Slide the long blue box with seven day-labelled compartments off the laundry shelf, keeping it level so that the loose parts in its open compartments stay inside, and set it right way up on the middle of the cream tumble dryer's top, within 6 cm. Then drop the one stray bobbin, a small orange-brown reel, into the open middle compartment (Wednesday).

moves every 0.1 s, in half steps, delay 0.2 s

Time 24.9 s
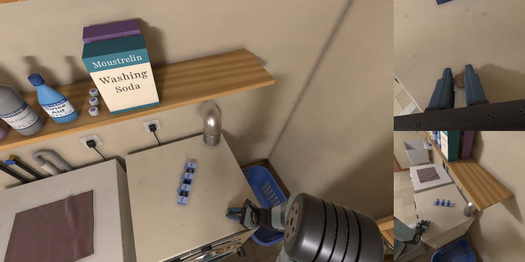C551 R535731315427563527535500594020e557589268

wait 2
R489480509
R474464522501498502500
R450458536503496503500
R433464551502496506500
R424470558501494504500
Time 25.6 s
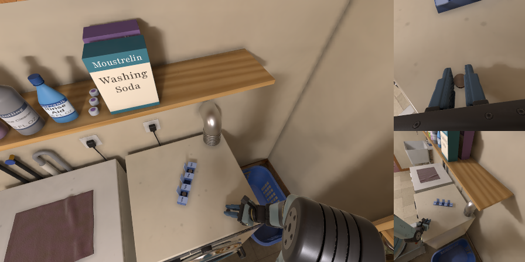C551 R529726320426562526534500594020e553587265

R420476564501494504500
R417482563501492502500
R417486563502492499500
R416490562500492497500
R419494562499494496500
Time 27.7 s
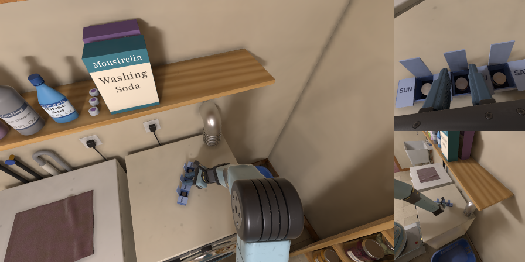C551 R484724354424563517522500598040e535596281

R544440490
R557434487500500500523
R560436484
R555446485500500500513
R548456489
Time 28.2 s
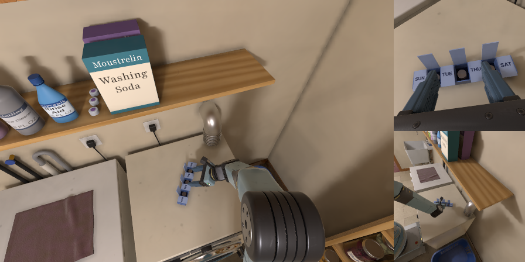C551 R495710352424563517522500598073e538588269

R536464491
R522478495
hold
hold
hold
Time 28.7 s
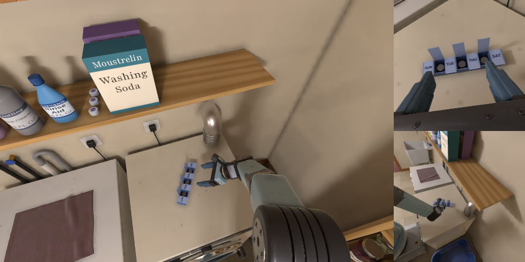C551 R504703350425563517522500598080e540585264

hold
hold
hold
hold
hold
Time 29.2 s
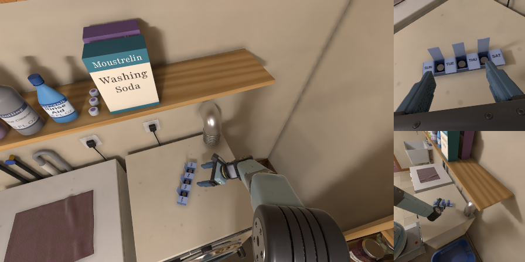C551 R503703350425563517522500598080e540585264

hold
hold
hold
hold
hold
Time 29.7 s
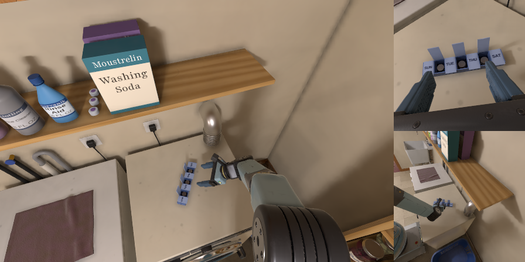C551 R503703350425563517522500598080e540585264

done
